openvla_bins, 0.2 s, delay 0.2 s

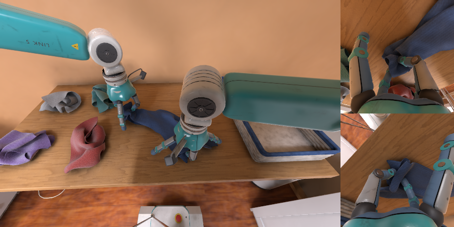R 50 104 364, -1 65 76, -17 -75 64, 19, tips 0 -12 123, 98 0 107, 0 20 124, -98 0 107. L -150 -11 443, 1 66 75, 100 -1 0, 2, tips 0 10 122, 75 0 122, 0 -6 123, -75 0 122. Base. Head 0 48. Camera 354, 0 -67 -74

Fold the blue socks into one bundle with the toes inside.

128 128 128 128 128 128 0 128 128 128 128 128 128 128 123 125 128 128 128 128 128 128 128 128 128 0 128 128 128 128 128 128 128 128 128 128 128 128 128 128 128 128 128
